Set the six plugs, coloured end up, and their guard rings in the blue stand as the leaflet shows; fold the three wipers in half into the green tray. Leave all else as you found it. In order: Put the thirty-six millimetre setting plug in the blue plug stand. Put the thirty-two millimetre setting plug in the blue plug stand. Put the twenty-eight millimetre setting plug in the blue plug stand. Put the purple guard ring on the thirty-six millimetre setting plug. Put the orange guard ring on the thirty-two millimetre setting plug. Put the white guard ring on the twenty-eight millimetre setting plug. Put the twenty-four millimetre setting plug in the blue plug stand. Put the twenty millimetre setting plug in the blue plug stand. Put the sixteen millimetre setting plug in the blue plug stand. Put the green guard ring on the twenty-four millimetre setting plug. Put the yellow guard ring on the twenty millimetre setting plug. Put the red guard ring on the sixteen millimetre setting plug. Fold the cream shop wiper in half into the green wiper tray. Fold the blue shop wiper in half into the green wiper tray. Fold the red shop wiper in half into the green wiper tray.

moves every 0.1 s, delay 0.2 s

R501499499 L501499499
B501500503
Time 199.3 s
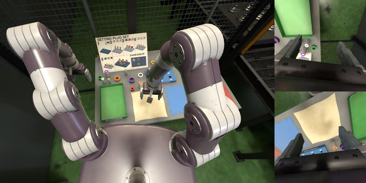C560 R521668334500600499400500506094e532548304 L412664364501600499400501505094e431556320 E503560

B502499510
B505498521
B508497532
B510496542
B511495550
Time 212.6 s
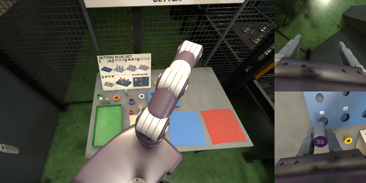C557 R576697386500600500400500494036e552584349 L345664262501600500427501432094e390557244 E457557

R494512498500500500500
R494510498
R496506499
hold
hold
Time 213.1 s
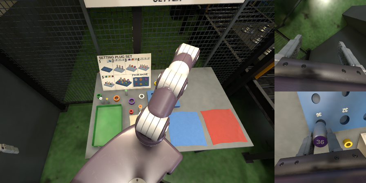C557 R573704386500600500400500494036e552589351 L345664261501600500427501432094e390557244 E457557

hold
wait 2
R499497498
hold
R499496498
hold
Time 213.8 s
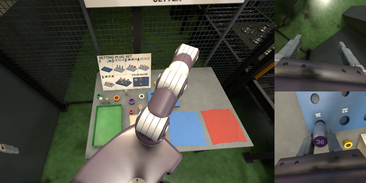C557 R572704386500600500400500494036e552589351 L345664261501600500427501432094e390557244 E457557

hold
hold
R500499498
R500502498
R500503499
R500502499
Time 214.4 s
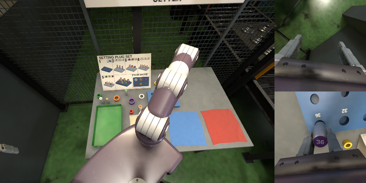C557 R572705386500600500400500494036e552590351 L345664261501600500427501432094e390557244 E457557

R500501499
R500502498
R500502498
R500502499
R500502499
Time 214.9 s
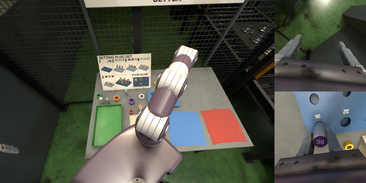C557 R572708386500600500400500494036e552592352 L345664261501600500427501432094e390557244 E457557

R500502499
R500502499
R500502499
R500502499
R500502499
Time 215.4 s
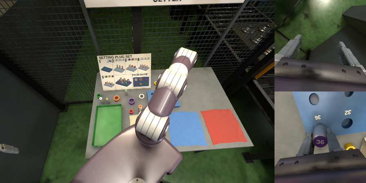C557 R572711386500600500400500494036e552595353 L345664262501600500427501432094e390557244 E457557

R500502499
R499504499
R499506499
R499497499
hold
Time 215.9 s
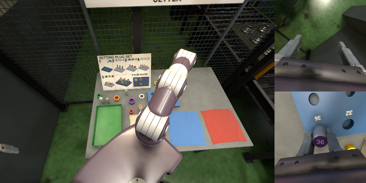C557 R573712387500600500400500494036e553597354 L346665262501600500427501432094e390557245 E457557

hold
hold
hold
hold
hold
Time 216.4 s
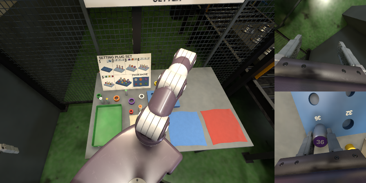C557 R572712386500600500400500494036e552596353 L345664262501600500427501432094e390557244 E457557

R499498499
hold
R499499499
hold
R499500499
hold
R499501499
hold
R499502499
hold
R499503499
hold
R500498499
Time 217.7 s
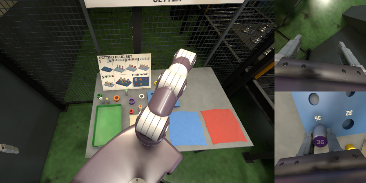C557 R573712387500600500400500494036e553596354 L345664262501600500427501432094e390557245 E457557

hold
hold
hold
hold
hold
R499499499500500500522
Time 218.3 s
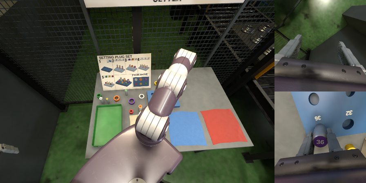C557 R573712386500600500400500494036e553596353 L345664262501600500427501432094e390557244 E457557

hold
hold
hold
hold
hold
hold
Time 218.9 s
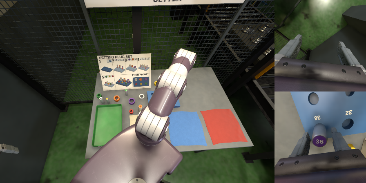C557 R572712386500600500400500494058e552596353 L345664262501600500427501432094e390557244 E457557

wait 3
R501500498
hold
hold
R500487499
R500475498
R498465497
R495461495
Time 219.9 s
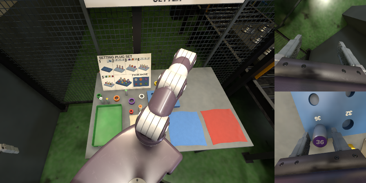C557 R573709386500600500400500494058e552592352 L345664262501600500427501432094e390557244 E457557

R487467491
R477478486
R467489481
R460497477
R458501475
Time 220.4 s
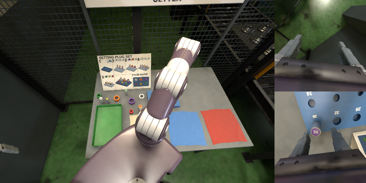C557 R565694382500600500400500494058e546576348 L345664262501600500427501432094e390557244 E457557

R457501475
R458501475
R458501475
R458501475
R457502475
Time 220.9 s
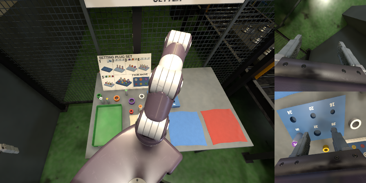C557 R543694369501600500400501494058e533570347 L346664262501600500427501432094e390557244 E457557

R457502475
R457501475
R457501475
R459502476
R468501481500500500500e470501499
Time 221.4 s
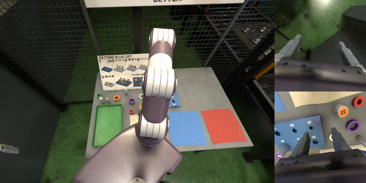C557 R520695357500600500400500494058e517568347 L346664262501600500427501432094e391557244 E457557

R478500487e479500499 Le498500501
R489500493
hold
hold
hold
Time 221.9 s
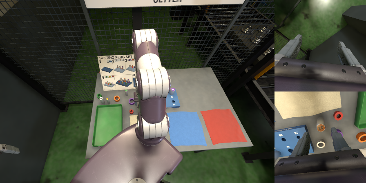C557 R507697350501600500400501494058e507569347 L346665262501600500427501432094e391557244 E457557

hold
hold
R500500500
R501500501
hold
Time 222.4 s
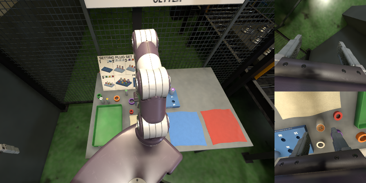C557 R507697350500600500400500494058e507569347 L346665262501600500427501432094e390557244 E457557

hold
R500499499
hold
R500503499
R501510500
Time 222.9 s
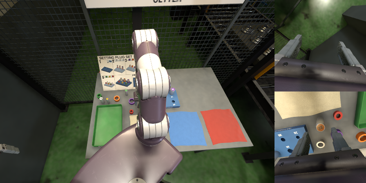C557 R507697350500600500400500494058e507569347 L346665262501600500427501432094e390557244 E457557

R501517500
R500523500
R500527501
R500529500
R501525499
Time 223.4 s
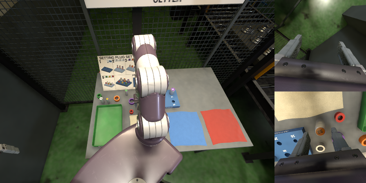C557 R507707350500600500400500494058e506580352 L346665262501600500427501432094e390557244 E457557

R501518499
R501510499
hold
hold
hold
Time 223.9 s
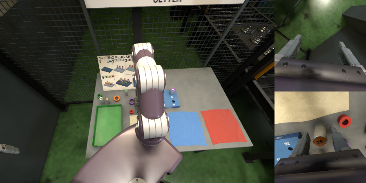C557 R507716350500600500400500494058e506589355 L346665262501600500427501432094e390557244 E457557

hold
R500500500500500500460
R500500499500500501460
R501499499500500501460
R501499499500500500490
R501499500500500499490
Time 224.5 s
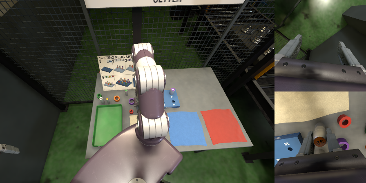C557 R507716350500600500400500494031e507589355 L346665262501600500427501432094e390557244 E457557

R500499500500500500490
hold
hold
R501499499
hold
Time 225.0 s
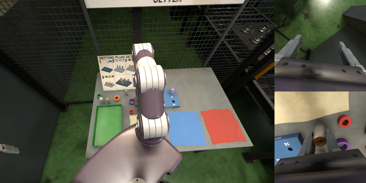C557 R507716350500600500400500494032e506589355 L346665262501600500427501432094e390557244 E457557

hold
hold
hold
hold
R500490500
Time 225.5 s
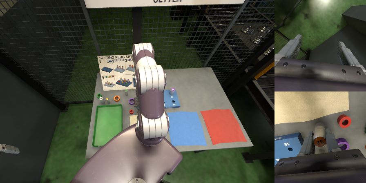C557 R507716350499600500400499494032e507589355 L346665262501600500427501432094e390557244 E457557

R500479500
R501468499
R503463499501500499500
R506463502
R510469507
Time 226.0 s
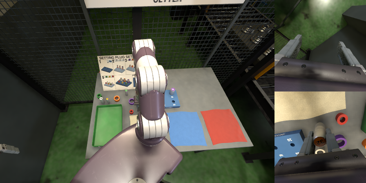C557 R507707350500600500400500494032e507577350 L346665261501600500427501432094e390557244 E457557

R517478513
R524487518
R528493522
R530497523
R526499518
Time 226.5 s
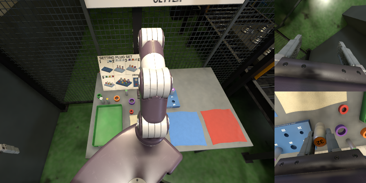C557 R516695357500600500400500494032e517567348 L346665262501600500427501432094e390557244 E457557

R518499512
R514498510
R515498510
R518497512
R525497517
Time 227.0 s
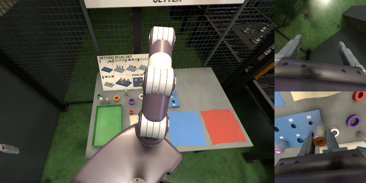C557 R526695365500600500400500494032e524569350 L346665262501600500427501432094e390557244 E457557

R530498523
R533498525
R533497524
R532498524
R528503521
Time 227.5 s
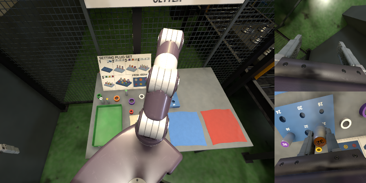C557 R541695376500600500400500494032e534573351 L346665261501600500427501432094e390557244 E457557

R520513515
R511520508
R504519503
R501514500
R499505498
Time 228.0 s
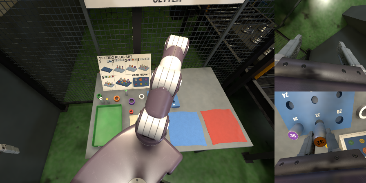C557 R552702385500600500400500494032e540583355 L345665261501600500427501432094e390557244 E457557

Re503497511
hold
hold
hold
hold
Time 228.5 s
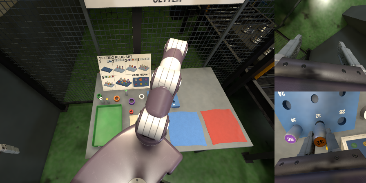C557 R552705385500600501400500494032e540585355 L346665262501600500427501432094e390557244 E457557

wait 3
R500499498
R501501498
R501502499
R500502499
R499501499
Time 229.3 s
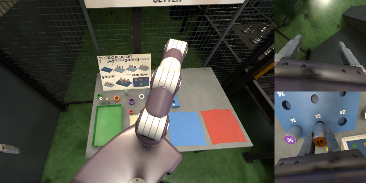C557 R552707385500600501400500494032e540586355 L346665262501600500427501432094e390557244 E457557

R500501498
R500501498
R500502498
R500502499
R500502499
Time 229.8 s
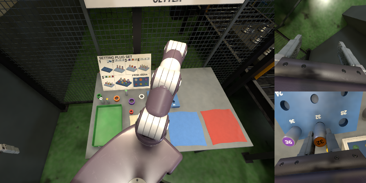C557 R552709385500600501400500494032e541588356 L346665262501600500427501432094e390557244 E457557

R500501499
R500501498
R500501498
R500502498
R500502498
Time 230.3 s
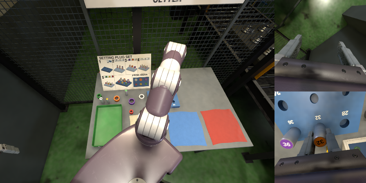C557 R552711385500600501400500494032e541590357 L346665261501600500427501432094e390557244 E457557

R500501499
R500501499
R499501499
R499501498
R500502498
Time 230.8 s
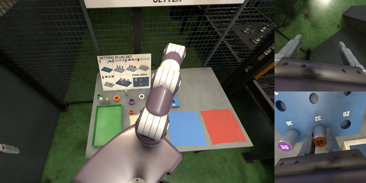C557 R552714385500600501400500494032e541592357 L346665261501600500427501432094e390557244 E457557

R500502498
R500501498
hold
hold
R500498499
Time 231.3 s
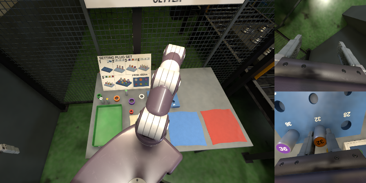C557 R552715385500600501400500494032e541593358 L346665262501600500427501432094e390557244 E457557

hold
hold
hold
R500497498
hold
hold
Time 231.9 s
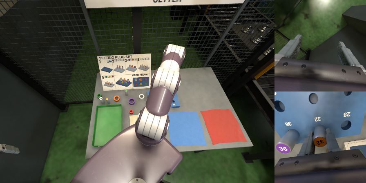C557 R552714385500600501400500494032e541593357 L346665262501600500427501432094e390557244 E457557

hold
R500499499500500500514
hold
hold
hold
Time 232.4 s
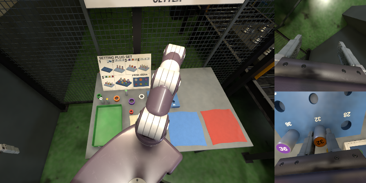C557 R552714385500600501400500494046e541593357 L346665262501600500427501432094e390557244 E457557

hold
hold
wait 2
R500490498
R499480498
R498469498
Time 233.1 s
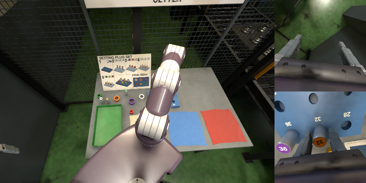C557 R552713385500600501400500494046e541592357 L346665262501600500427501432094e390557244 E457557

R494463497
R485467496500497500500
R475477495499494500500
R464489494499492500500
R457497494500491500500
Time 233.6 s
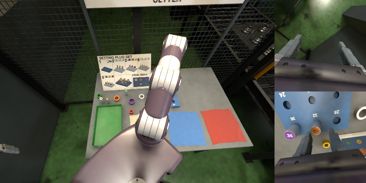C557 R546698384501600501400501490046e535577354 L346665262501600500427501432094e390557244 E457557

R454500493500491501500
R453500491499490501500
R454500492500490501500
R454501492500490501500
R453500492500491501500
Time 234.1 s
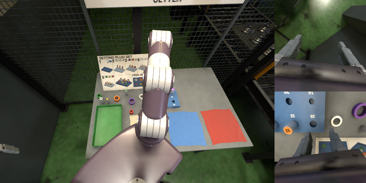C557 R522697381501600500404501473046e519574354 L346665262501600500427501432094e390557244 E457557

R453500492500491501500
R453500492500490501500
R453500492500490501500
R453500493500490501500
R453501493500490501500
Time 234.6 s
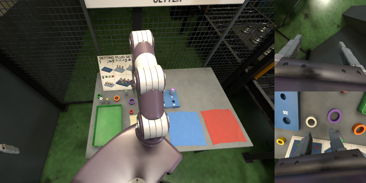C557 R497698377501600500410501456046e501574353 L346665262501600500427501432094e391557244 E457557

R453501492500491501500
R453500492500491501500
R453500493500490501500
R454500493500490501500
R453500493500490501500
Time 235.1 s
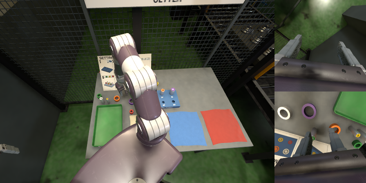C557 R472698374501600500419501441046e484576348 L346665262501600500427501432094e391557244 E457557

R453500492499490501500
R453500493500490501500
R454501493500491501500
R454500493500491501500
R455500493500491501500
